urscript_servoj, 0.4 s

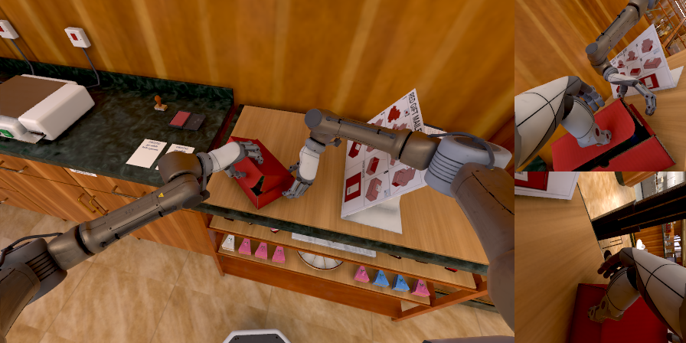R joints 58 40 -67 76 109 -79 -149, 619 -138 65, 21 49 -85, -98 9 -19, 72, tips 12 8 134, 25 96 135, 6 96 135, -11 97 131. L joints 30 37 -52 110 40 -23 6, 611 -1 165, 30 -50 -82, -42 70 -58, 50, tips 13 -17 134, 25 -83 136, 6 -83 136, -11 -84 131. Torso joints 916. Base. Head -2 50. Camera 133 -3 722, 63 -2 -77, -4 -100 0
servoj([1.0040, 0.6911, -1.1674, 1.3292, 1.9095, -1.3834, -2.6062]) # right
rq_move(79) # right
set_thumb([0.012, 0.008, 0.134]) # right
set_index([0.025, 0.096, 0.135]) # right
set_middle([0.006, 0.096, 0.135]) # right
set_ring([-0.011, 0.097, 0.131]) # right
servoj([0.5175, 0.6510, -0.9029, 1.9187, 0.6942, -0.3998, 0.1121]) # left
rq_move(131) # left
set_thumb([0.013, -0.017, 0.134]) # left
set_index([0.025, -0.083, 0.136]) # left
set_middle([0.006, -0.083, 0.136]) # left
set_ring([-0.011, -0.084, 0.131]) # left
set_torso([0.916])
set_base([0.000, 0.000, 0.0000])
set_head([-0.0376, 0.8784])

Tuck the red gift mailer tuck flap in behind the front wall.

servoj([1.0061, 0.6872, -1.1677, 1.3212, 1.9106, -1.3912, -2.6160]) # right
rq_move(74) # right
set_thumb([0.012, 0.007, 0.134]) # right
set_index([0.025, 0.095, 0.135]) # right
servoj([0.4891, 0.6184, -0.9340, 1.8237, 0.7288, -0.1616, 0.0207]) # left
rq_move(137) # left
set_thumb([0.013, -0.020, 0.135]) # left
set_index([0.026, -0.084, 0.136]) # left
set_middle([0.006, -0.083, 0.135]) # left
set_base([0.000, 0.000, -0.0005])
